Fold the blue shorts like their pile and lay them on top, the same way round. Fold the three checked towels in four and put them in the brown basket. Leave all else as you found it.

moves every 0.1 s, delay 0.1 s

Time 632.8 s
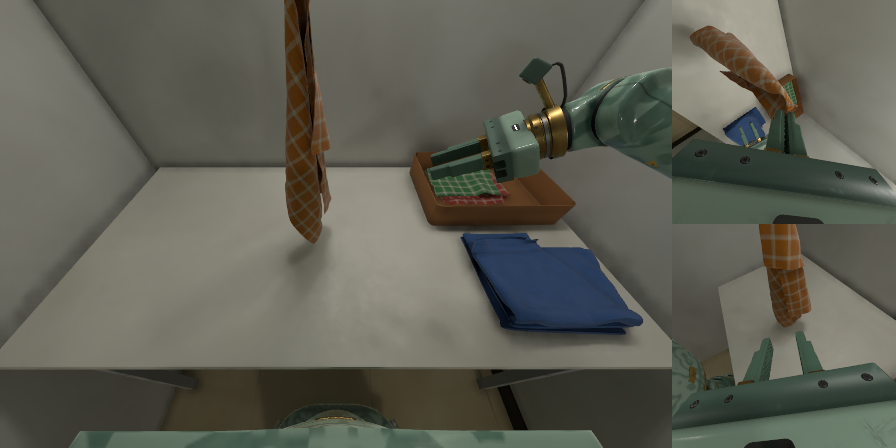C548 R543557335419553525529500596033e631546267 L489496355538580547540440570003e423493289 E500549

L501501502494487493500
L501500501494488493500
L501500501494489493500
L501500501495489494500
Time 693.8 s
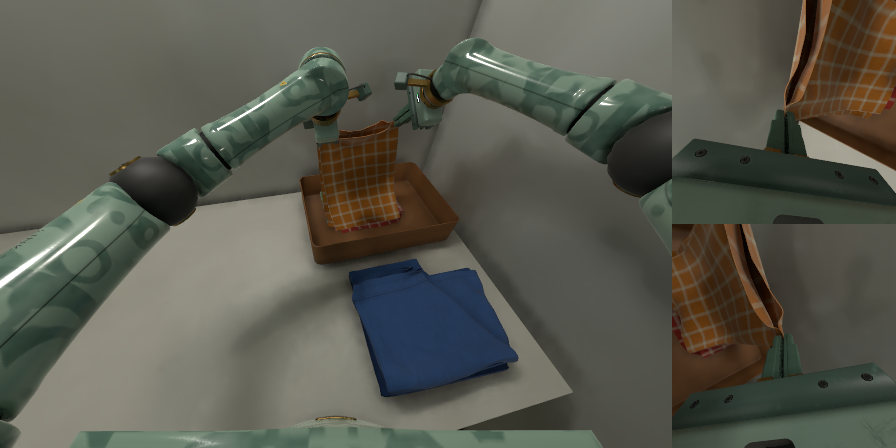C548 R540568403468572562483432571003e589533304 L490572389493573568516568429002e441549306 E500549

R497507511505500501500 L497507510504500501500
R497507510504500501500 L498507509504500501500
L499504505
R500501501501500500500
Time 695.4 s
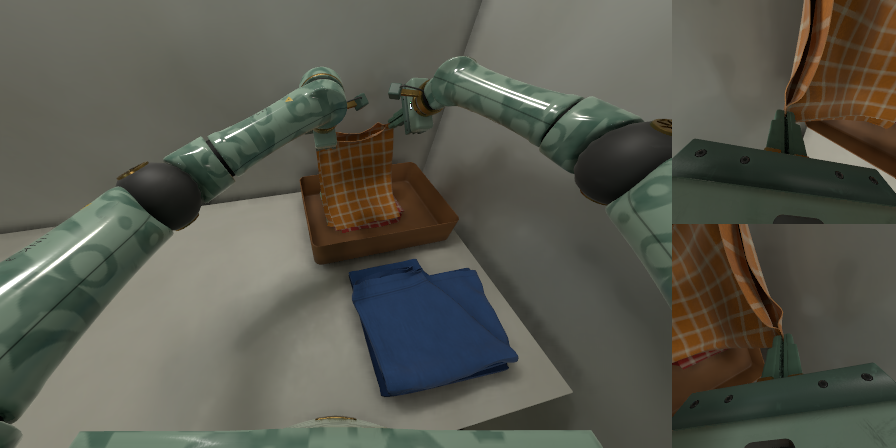C548 R539572409467567566484427567003e585537305 L489575394492568573515573433002e442551306 E500549

R500509497 L500509499
R500512497501501500500 L500512500501500500500
R500512497 L500512500501500500500
R501513496501500500500 L500513499
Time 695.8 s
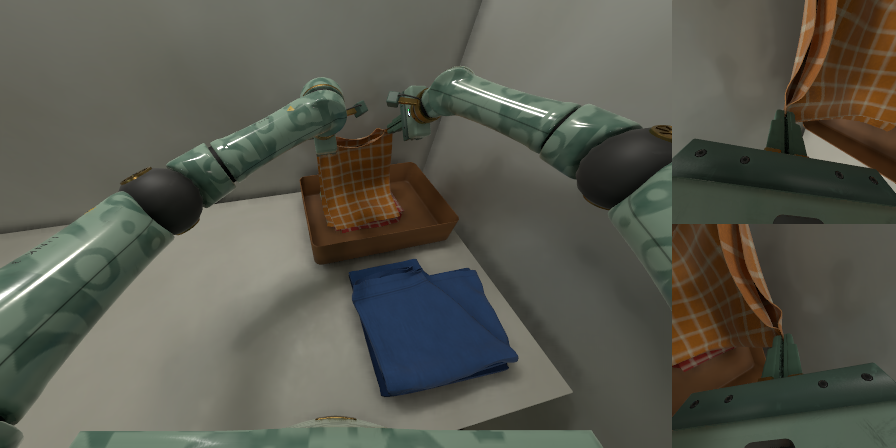C548 R539576408468567567485426566003e586538305 L489579394492567574515574434002e441553305 E500549

R502514495501500500500 L500513498501500500500
R502515494 L500514497
R501515492 L500516496
R502516490 L501516494
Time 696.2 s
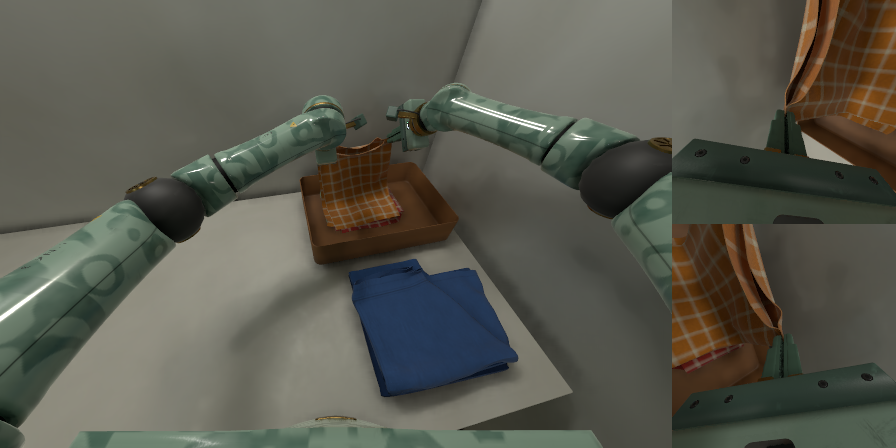C548 R540582406468566568485426565003e589541304 L489586394492567574515574435002e441556305 E500549

R502517489499500499500e508502497 L502516492499500499500
R503517487497500499500 L502517489497499499500
R502516486495500499500 L503517486495500499500
R503517484495500499500 L504517484495500499500
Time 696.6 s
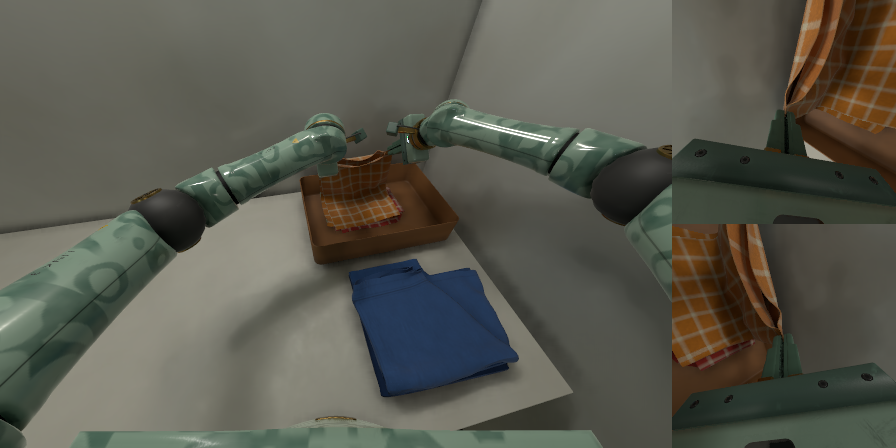C548 R541590401469568566485428567003e592542302 L490593390492569572516572433002e440561304 E500549

R504516484495500499500 L503517483495500499500
R503516484495500499500 L503516483495500499500
R503517484495500499500 L503516484495500499500
R503516484495500499500 L503516485495500499500
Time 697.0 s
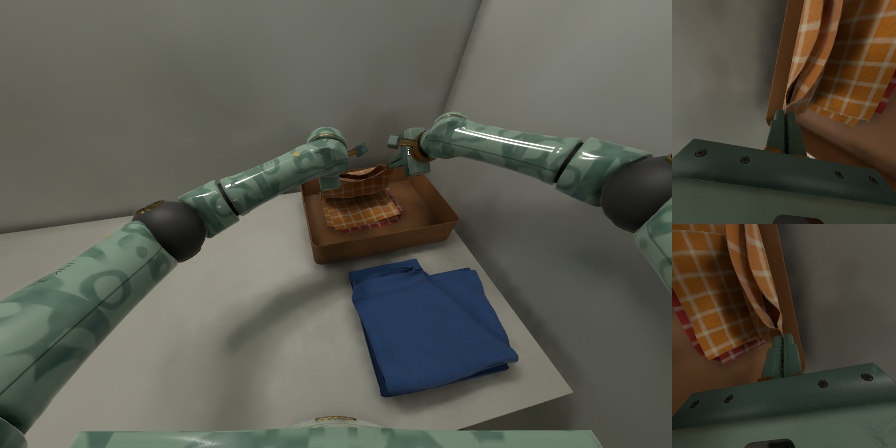C548 R542597395470573561484433572003e596544301 L492600383494574567517567428002e438565302 E500549

R503515485495500499500 L504515486495500499500e499504498
R503515486495500499500 L503514486495500499500
R503514487495500499500 L502513487495500499500
R502513488495500499500 L502513489495500499500
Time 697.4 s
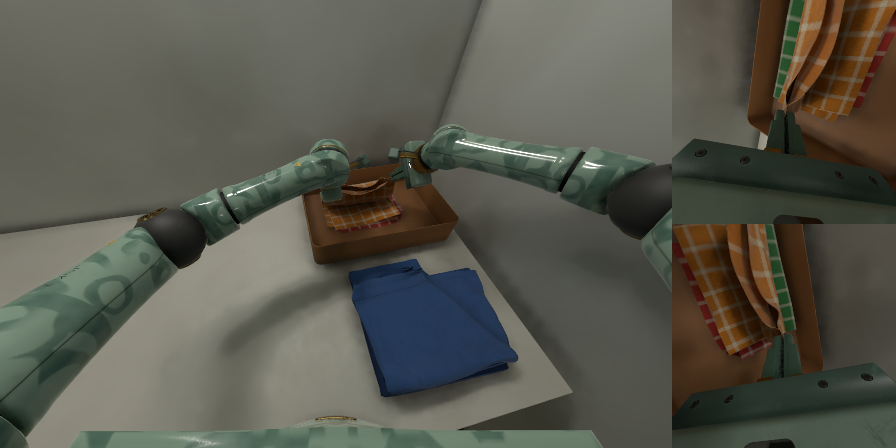C548 R544604389471578556483439577003e598546300 L493607377495579561518561423002e438568301 E500549

R502512490496500499500 L502512490496500499500
R502512491496500499500 L502511491496500499500
R501512491496500499500 L501511492496500500500
R501511491497500499500 L501510492497500500500
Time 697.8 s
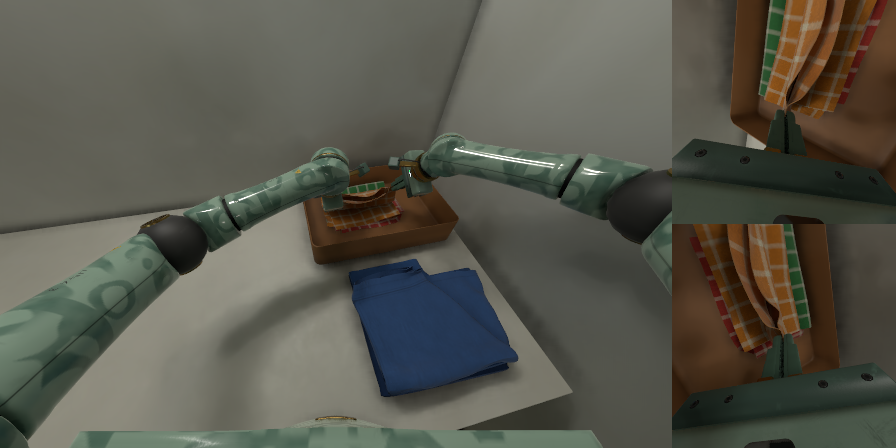C548 R545610385472582551482444581003e599547299 L494612373496582556519556419002e438570300 E500549

R501509492497500499500 L502509493497500499500
R501505495 L501505496
L500502498
hold
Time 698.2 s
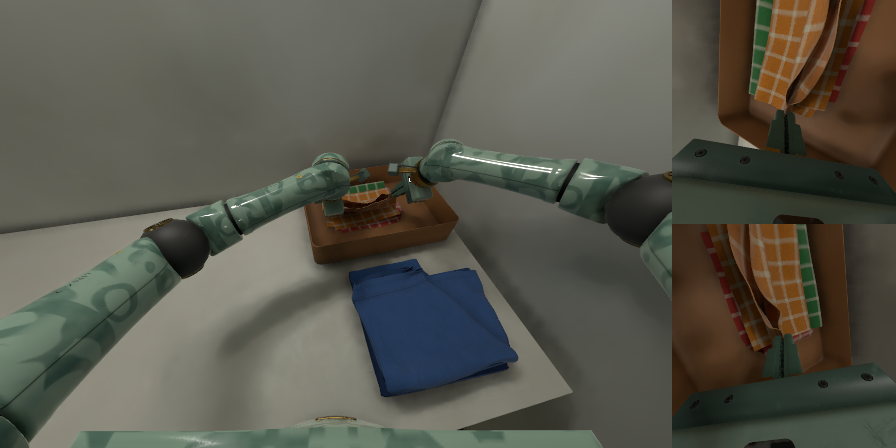C548 R545613382473584548481447583003e599548299 L495616371497584554520553418002e438572299 E500549

hold
hold
R501502497499500500500 L500503497499500500500
R501506494498500499500 L501506493498500500500
R502509492497500499500 L501509491497500500500
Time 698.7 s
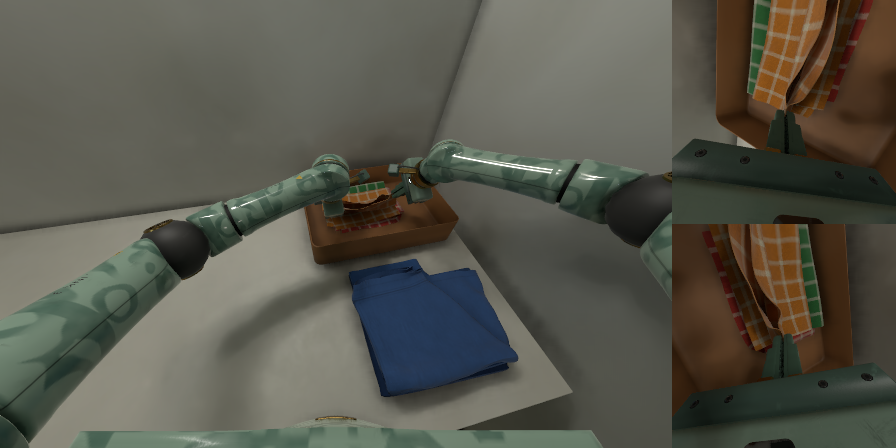C548 R545614382473584547481448583003e599548299 L495617371497585553520552417002e438572299 E500549

R502511492497500499500e500500500 L501510491496500501500
R503512491497500498500 L501512490496500501500
R503512490496500498500 L502512490495499500500
R503512490495500498500 L502512490495499500500
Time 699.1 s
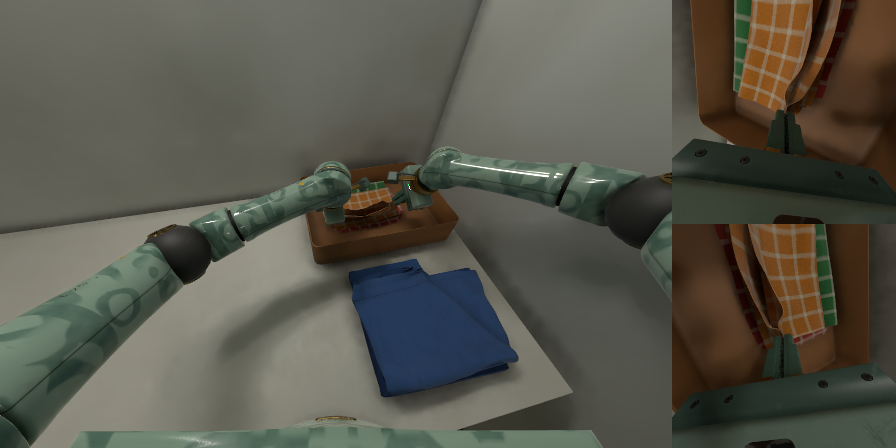C548 R546619378475587543480452585003e599549298 L495622366496587548519548414002e439574298 E500549

R502512491495501498500 L502512491495500500500
R501511492496501498500 L502510493495500500500
R501508494497500498500 L501508494496499500500
R500504496498500499500
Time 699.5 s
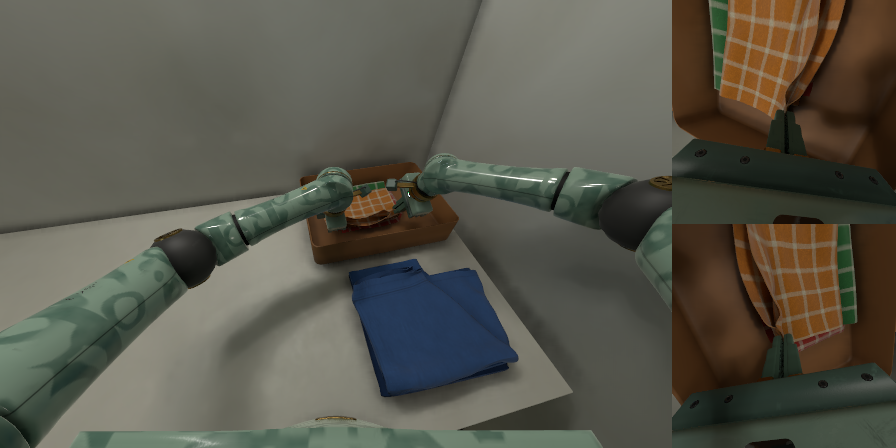C548 R547624375478590538479458588003e599550299 L496626363496591542520542411002e440576297 E500549

L500501498499500500500
hold
hold
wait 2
R500499500500500500511 L500500500500500500512
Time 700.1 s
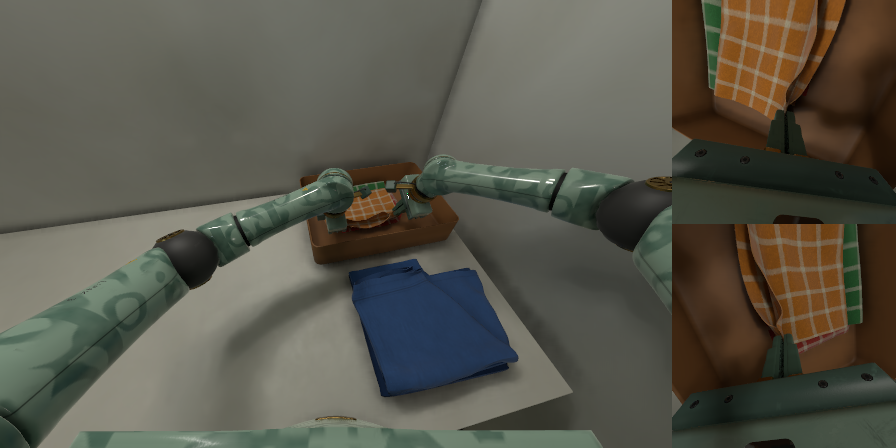C548 R547625374479591537479459589003e598550299 L496627363496591541520541411002e441576297 E500549

hold
hold
R500500499
L500499499
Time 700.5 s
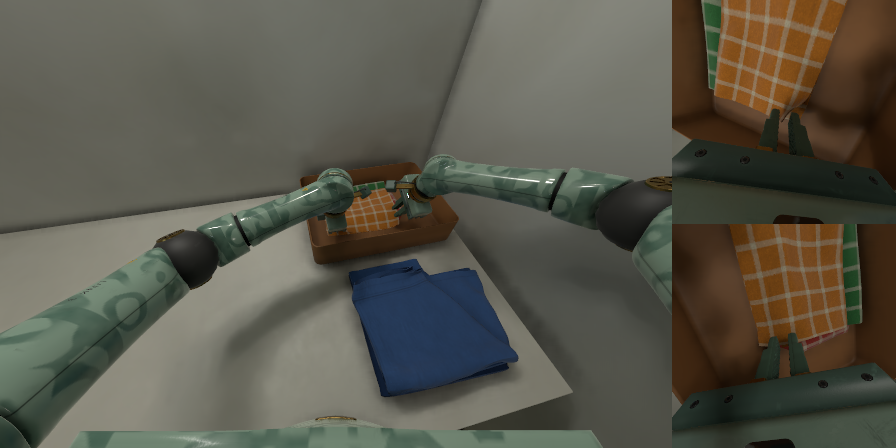C548 R547624374479591536479459589014e598550299 L496628363496591540520540411014e441576297 E500549

R501496495 L501495496
R503490491499500500504 L501489492499500499503
R503485491498500499500 L501484491498500499500
R501483494497500498505 L501482494498500499505
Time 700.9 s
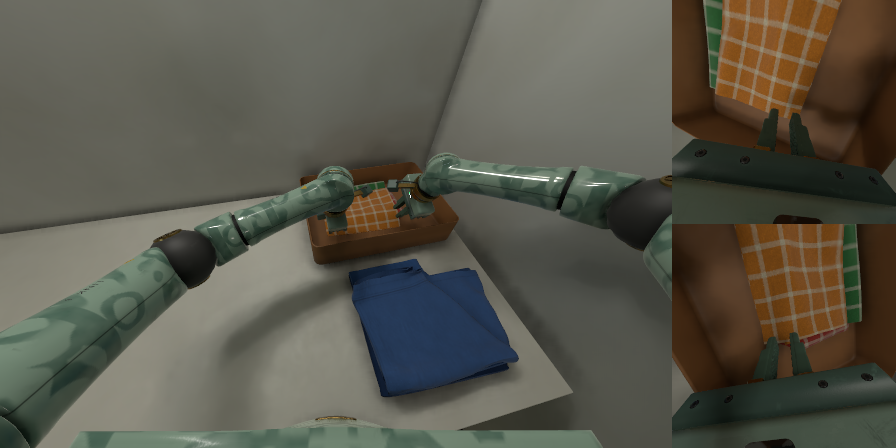C548 R548622372479591536479460589018e600549298 L497625361496592540521539410017e440576297 E500549

R500480497497500498500 L501479496497500499500
R500477498497501498505 L501475497497500500506
R501474498497501498500 L501473496497500500500
R501473496497500498506 L501471495497500500505
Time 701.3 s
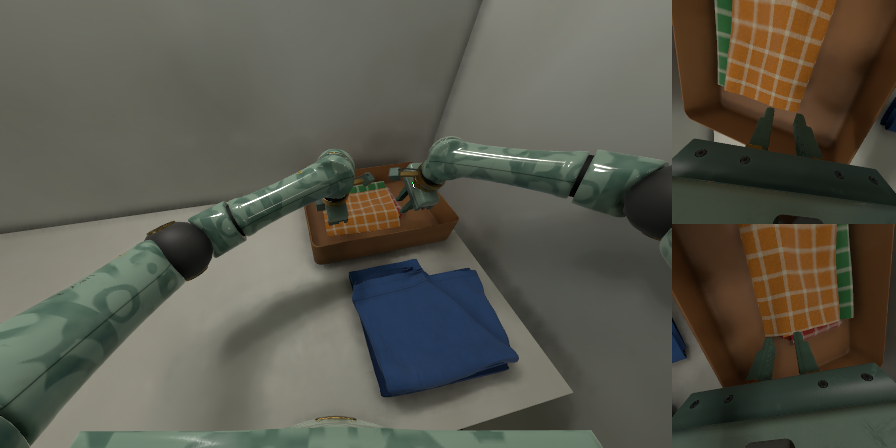C548 R548613371482593532479464591028e601544298 L497615359497593536521536409028e439573299 E500549

R501471496498500498500e501480500 L500470494497500499500
R501470495498500498505 L501470494497500499505
R501471494498501498500 L501470493497500500500
R501472493498501497505 L502470493498500500505
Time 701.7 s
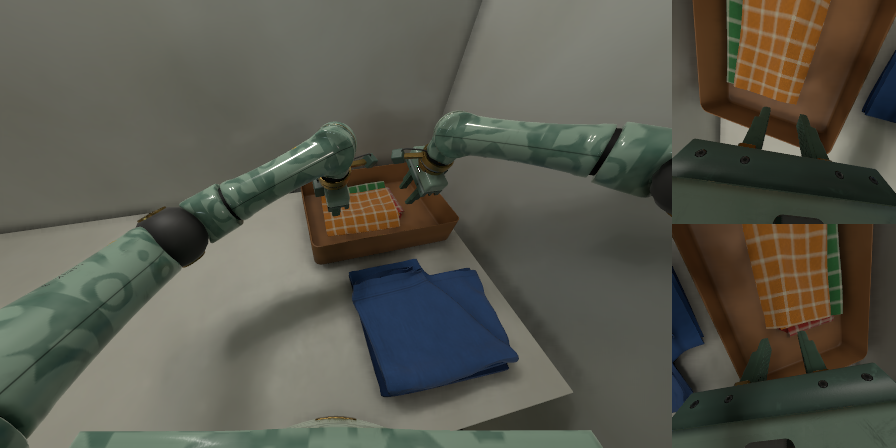C548 R549601369485594529478468592039e602536298 L498603357499595532522531408038e439567301 E500549

R502474493498501497500 L501473493498500500500
R502475493498500498503 L501475492498500500504
R502478493498500498500 L501477493498500500500
R502480493498500498504 L501479493498500500503
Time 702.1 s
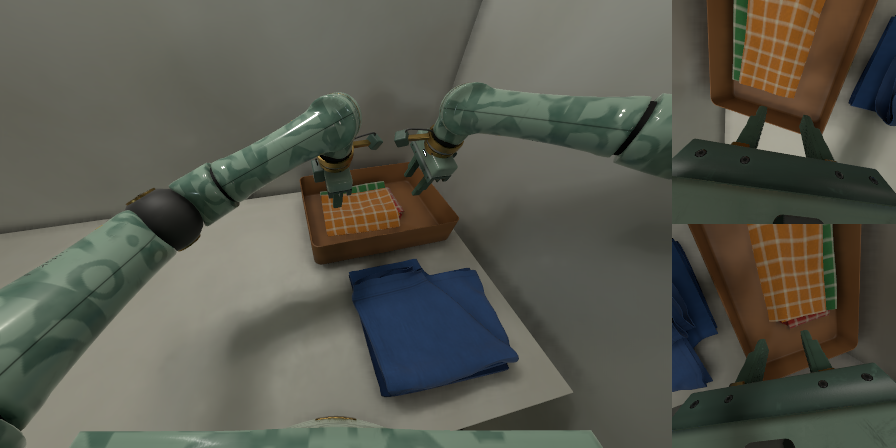C548 R549590366488596527478471593047e602530297 L498591354499596529522529407047e439560304 E500549

R501481493 L501481494498500500500
R501483494499501499500 L501483494498500499500
R501489496499501499500 L501488496
R500496498
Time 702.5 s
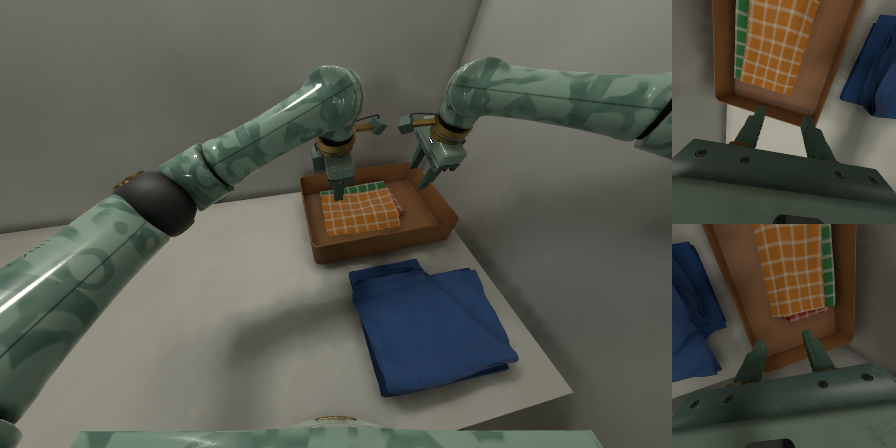C548 R550583364490596525479473594051e603525296 L499584352500596527522526406050e439554305 E500549

hold
L500500499
R500499499500500500515 L500499499500500500515
R500494498499500500500 L500494498
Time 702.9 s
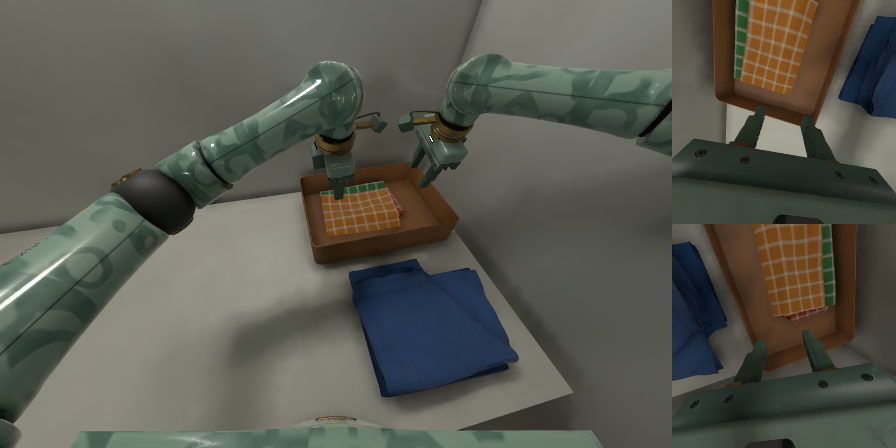C548 R550583363491596525478474594051e603524296 L499583351500596527522526406053e438553305 E500549

R500488497498500500528 L500489497499500500514
R500485497498500499500 L500486496498500500500
R500485497498500499515 L500485496498500500515
R500485497 L501485496498500500500
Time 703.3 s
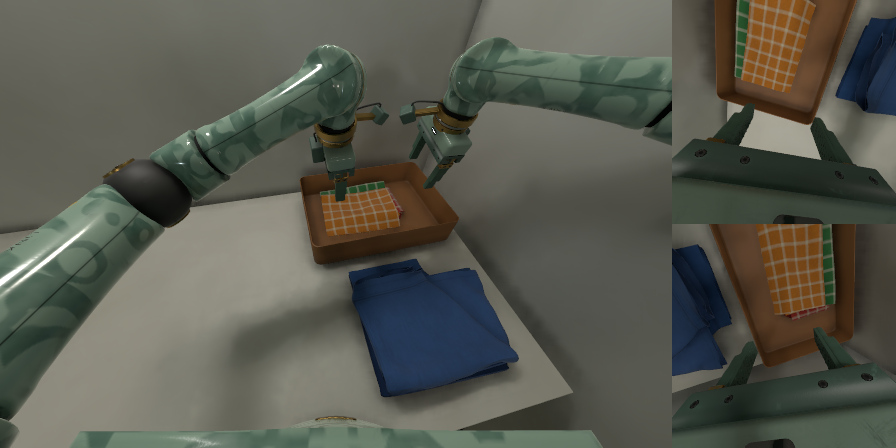C548 R550578362491597523478476595093e602522296 L499579351500597525522524406093e438550306 E500549

R500485496499500500515 L501484497498500500515
R501484496498500499500e497488498 L501485496498500500500e501492500
R501485497498500499500 L501485496498500500500e503487501
R500490498 L500490498
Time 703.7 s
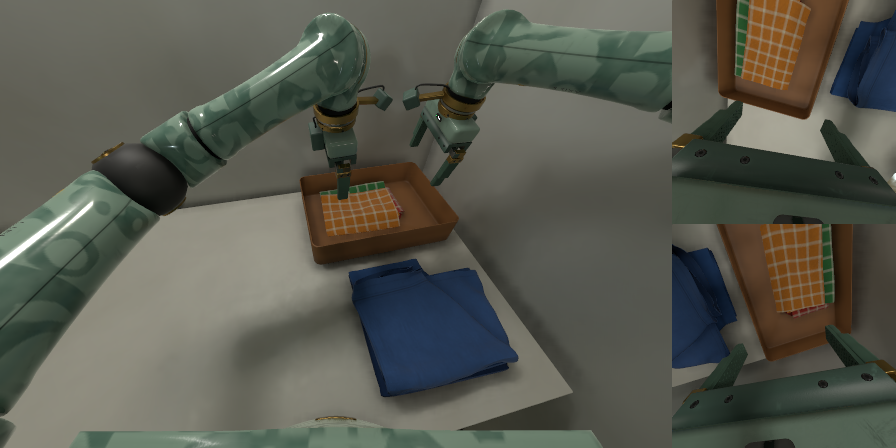C548 R550572361492598520478479595110e601519295 L499573349500598522522522405110e439545307 E500549

L500495499
hold
hold
hold
B494501500
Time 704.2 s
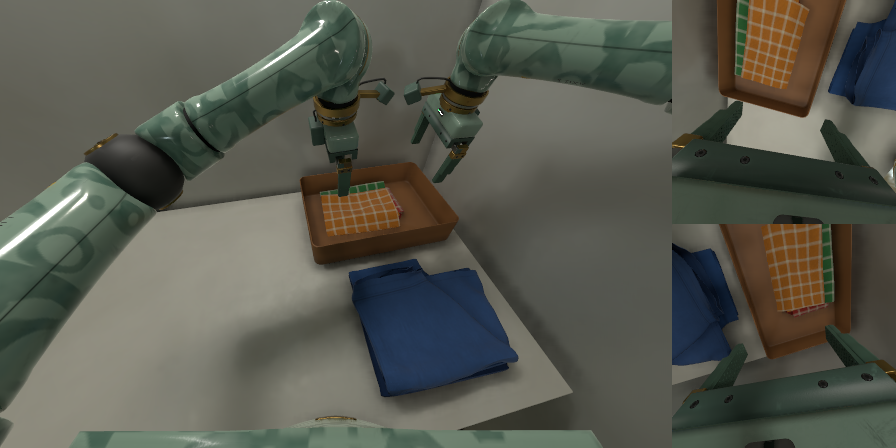C548 R550570361492598520478479595110e601517295 L500571349500598521522521405110e439542307 E500549

B481502500
B466504500
B453505500
B445507499
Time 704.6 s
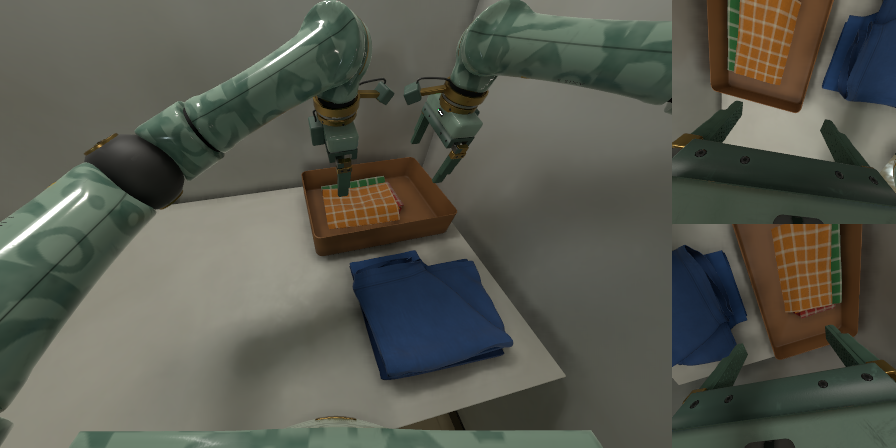C548 R550570361492598519478479595110e601517297 L500571349500598521522521405110e439542308 E500549

R500499498500500500500 B443507500
B446506500
B454505500
R500500501 B466503500
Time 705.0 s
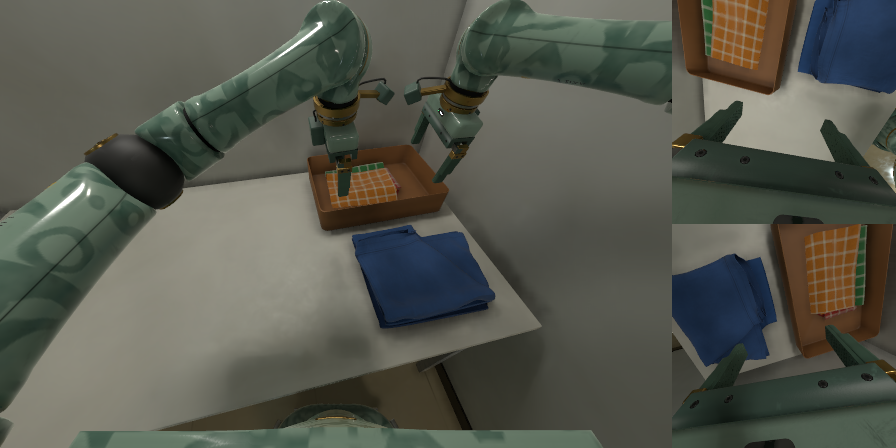C548 R550570361492598520478479595110e601517298 L500571349500598522522521405110e440542310 E500549

B481502500
hold
hold
hold
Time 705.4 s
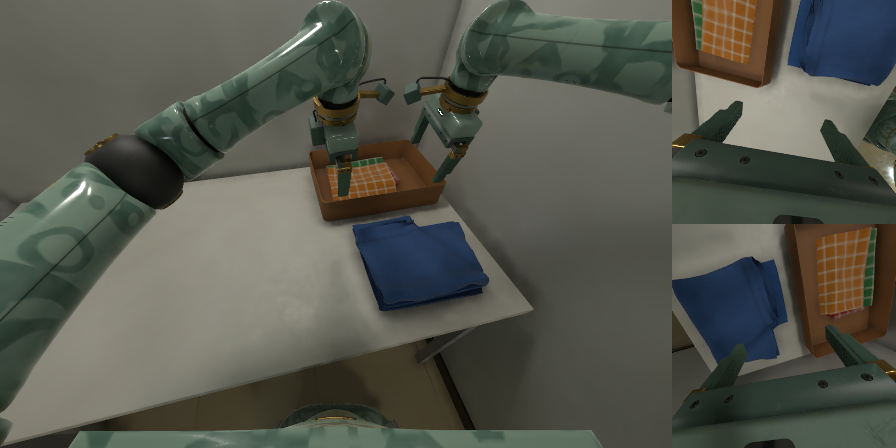C548 R550570361492598520478479595110e601517295 L500571349500598522522521405110e439542307 E500549

hold
hold
hold
R500500500
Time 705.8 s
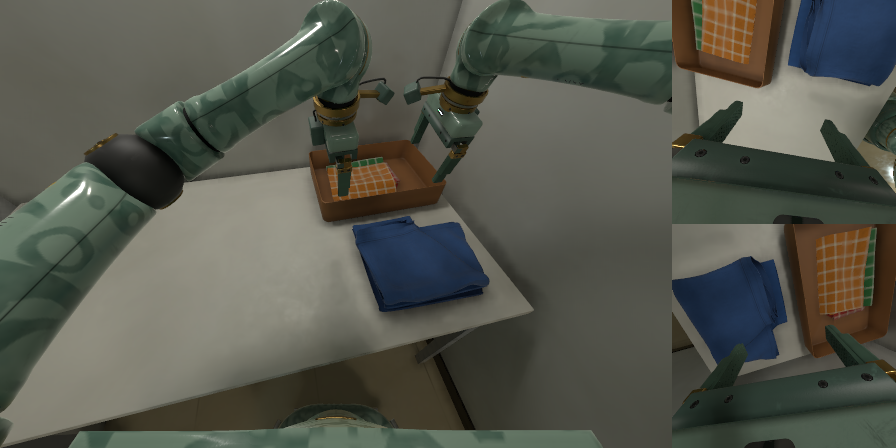C548 R550570361492598519478479595110e601517295 L500571349500598522522521405110e439542307 E500549

hold
hold
hold
hold
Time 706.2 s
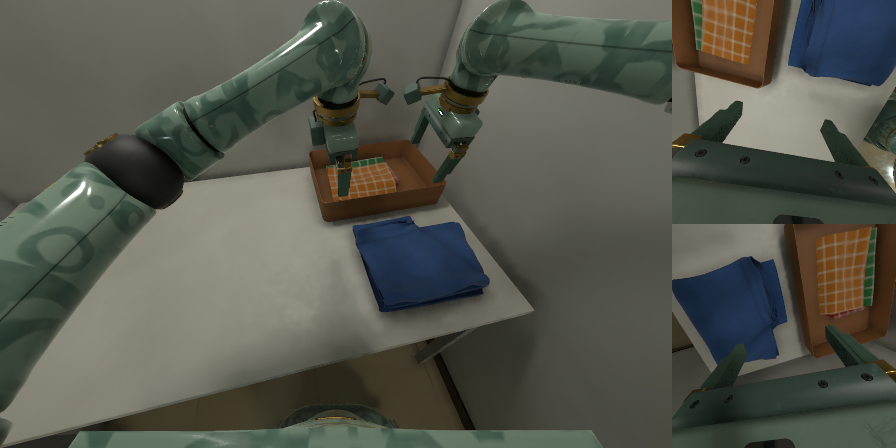C548 R550570361492598519478479595110e601517295 L500571349500598521522521405110e439542307 E500549

hold
hold
hold
hold
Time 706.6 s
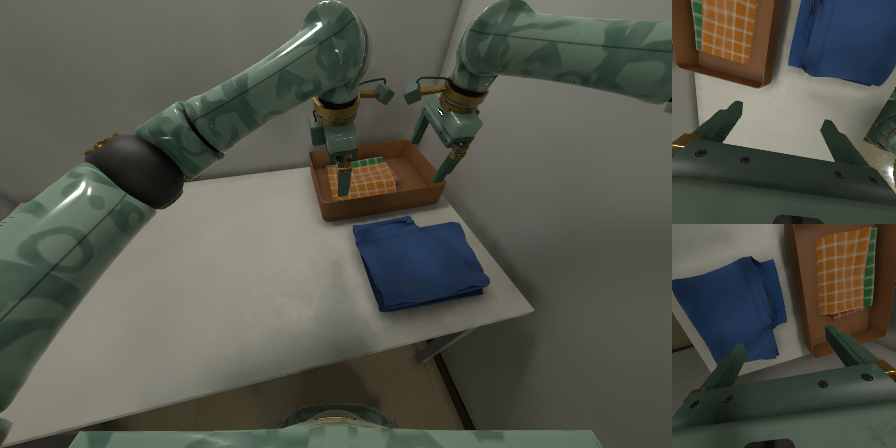C548 R550570361492598519478479595110e601517295 L500571349500598521522521405110e439542307 E500549

hold
hold
hold
hold
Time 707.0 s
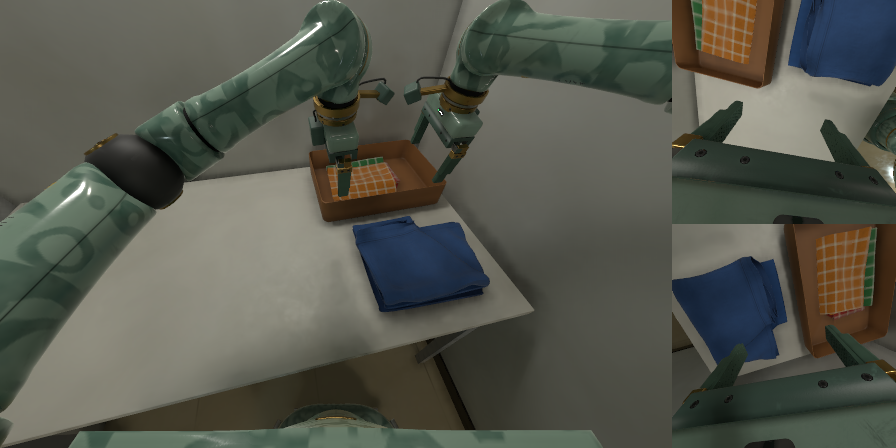C548 R550570361492598519478479595110e601517295 L500571349500598521522521405110e439542307 E500549

done
